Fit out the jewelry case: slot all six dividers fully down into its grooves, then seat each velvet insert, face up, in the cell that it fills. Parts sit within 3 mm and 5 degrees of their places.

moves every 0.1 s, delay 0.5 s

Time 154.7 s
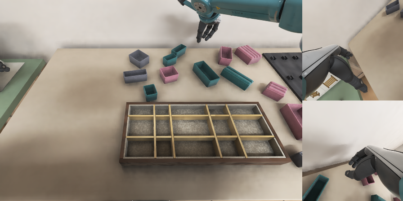C553 R556576391494598518579493561020t515529624i521564625m504564625e574520303 L396565315500600500500500400096t515512623i521394624m504394625e371555235 E500554

hold
R500500500
R500502500t500503500i500498500m500498500
R500514500t500505500i500496500m500496500
R500526500500501500500t500505500i500496500m500496500
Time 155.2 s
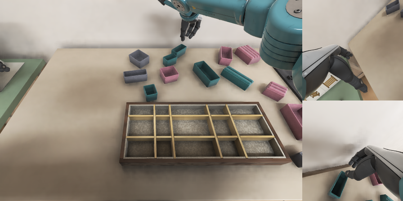C553 R540577394493598517573493568020t515529624i521564625m504564625e560524304 L396565315500600500500500400096t515512623i521394624m504394625e371555235 E500554

R500527500t500505500i500496500m500496500
R500518500t500505500i500496500m500496500
R500509500t499505500i500495500m500496500
Rt499505500i500495500m500495500
Rt500505500i500495500m500495500
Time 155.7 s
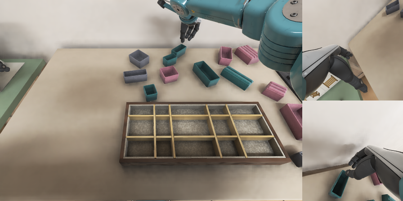C553 R540580394493598517573493568014t516532625i521562625m504562625e560525304 L396565315500600500500500400096t515512623i521394624m504394625e371555235 E500554

Rt500505500i500495500m500495500
Rt501505498i500497499m500499499
Rt501513495i500493497m500498498
Rt502520492i499489495m500495497
R500498500t502520492i499488495m500494497
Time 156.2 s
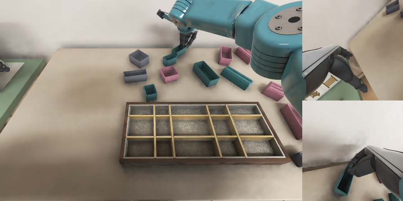C553 R540587394493598517573493568001t515539625i521555626m504555625e559530305 L396565315500600500500500400096t515512623i521394624m504394625e371555235 E500554

R500490500t502520492i499487495m500493497
R500480499500502500500i499487494
R497465492500506500500
R492457483500509500500
R486465469500511500500
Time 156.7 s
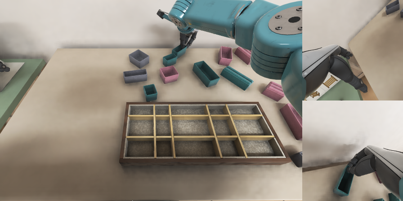C553 R540587394493598517573493568000t515541624i521554626m504555625e559530305 L396565315500600500500500400096t515512623i521394624m504394625e371555235 E500554

R481481456500512500500
R479493449499512500500e506474494
R479498447499512500500
R478500446499512500500
R478501446499512500500
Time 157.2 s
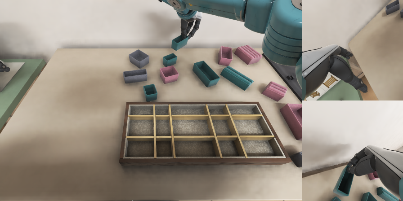C553 R538572390495598518579493560000t515541624i522553625m504555625e559522304 L396565315500600500500500400096t515512623i521394624m504394625e371555235 E500554

R478501446499512500500
R478501447499513500500
R477501447499513500500
R477501447498512500500
R477501446498512500500e482507501
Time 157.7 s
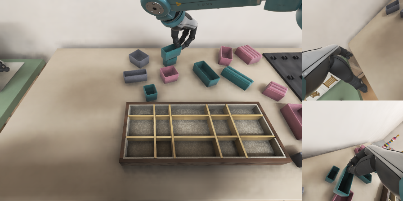C553 R528568365498598520590493544000t515541624i522553625m504555625e562509301 L396564315500600500500500400096t515512623i521394624m504394625e371555235 E500554

R478501446499512500500e482511502
R478502447499512500500e479506499
R478503449499512500500e474500495
R482508459499510500500t503520492m501492496e476501495
R488511471499508500500e484506498
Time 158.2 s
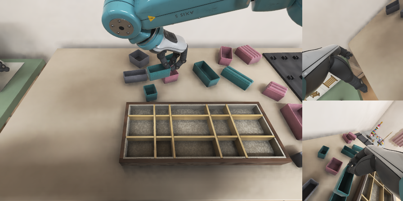C553 R515568335503598519597493521000t515541624i522553625m504555625e556505299 L396564315500600500500500400096t515512623i521394624m504394625e371555235 E500554

R494510485
R498504495
hold
hold
hold
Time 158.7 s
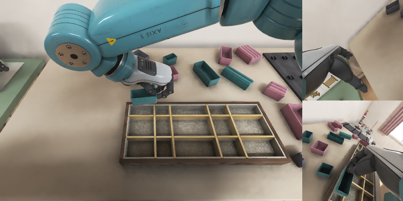C553 R505571310506598518600493502000t515541624i522553625m504554625e545507298 L396564315500600500500500400096t515512623i521394624m504394625e371555235 E500554

R499507500499503501500
R498515500498504501500e499516505
R499518500498503501500e500519506
R500517500e500514504
R500516499e499513503
R500514499e499513503
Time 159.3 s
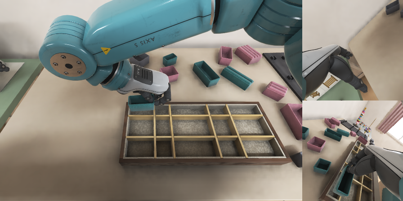C553 R504573308507598517600493499000t515541624i522553625m504554625e543509298 L396564315500600500500500400096t515512623i521394624m504394625e371555235 E500554

R500509500e500509502
hold
hold
hold
Rt502515494i498491496m500495498
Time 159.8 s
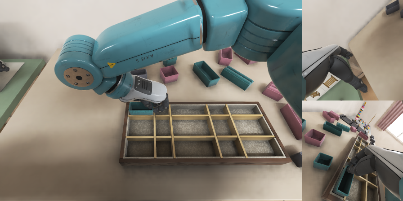C553 R504582307506599515600494495000t515541624i522553625m504554625e542517300 L396564315500600500500500400096t515512623i521394624m504394625e371555235 E500554

R500502500t501505498i499497499m500498499
Rt500499500i500501500m500501500
R500501500t500499500i501501500
R500495500t500499500i501502500m500503501
R500488501t500498500i501502500m500503501
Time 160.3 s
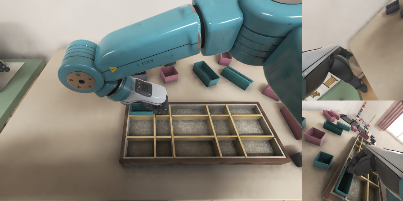C553 R504583308506599515600494495000t515541625i522553625m504554625e543519300 L396565315500600500500500400096t515512623i521394624m504394625e371555235 E500554

R501480503500499500500t500494500i500506500m500506500e503481496
R503477508500497500500t500490499i499509500m500509500e504477495
R508480524499493500500t500492499m500506500e511483498
R514486540497490500500m500503500e516493502
R517493549497489499500t500499500m500501500e519501504
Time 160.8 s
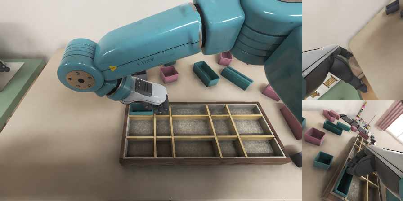C553 R504581307506599515600494496003t515538625i522555625m504556625e543519300 L396565315500600500500500400096t515512623i521394624m504394625e371555235 E500554

R518498550497488499500e516508506
R517501550497488499500e516512506
R518501552497488499500e513511505
R518500551498488499500e507503502
R517500551498488499500
